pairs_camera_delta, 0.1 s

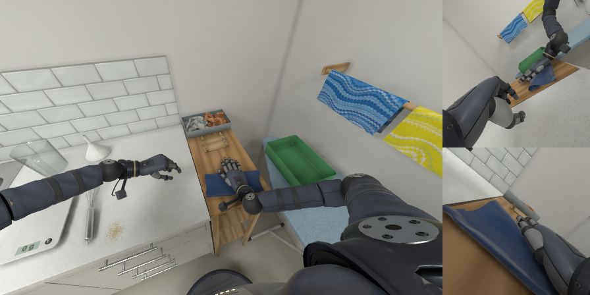R 36 160 746, -15 30 94, -28 -93 25, 29, tips 54 104 75, 26 143 97, 4 153 102, -17 145 97, -40 123 85. L -194 111 641, 45 46 76, -79 61 10, 17, tips 15 -25 124, 15 -69 125, 6 -44 74, -10 -40 66, -22 -39 60. Base. Head -20 46. Camera 1511, 0 -70 -72

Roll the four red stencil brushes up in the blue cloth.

R: position x=+0 y=+3 z=+2 rotation rx=+0.0 ry=+0.4 rz=-0.3 grip=+1 thumb thumb_x=+2 thumb_y=-1 thumb_z=+0 index index_x=+0 index_y=+0 index_z=+0 middle middle_x=+0 middle_y=+0 middle_z=+0 ring ring_x=+0 ring_y=+0 ring_z=+0 little little_x=+0 little_y=+0 little_z=+0 | L: position x=+0 y=+0 z=+1 grip=-1 thumb thumb_x=+0 thumb_y=+0 thumb_z=+0 index index_x=+0 index_y=+0 index_z=+0 middle middle_x=+0 middle_y=+0 middle_z=+0 ring ring_x=+0 ring_y=+0 ring_z=+0 little little_x=+0 little_y=+0 little_z=-1 | base forward=+0 left=+0 turn_left=+0.0
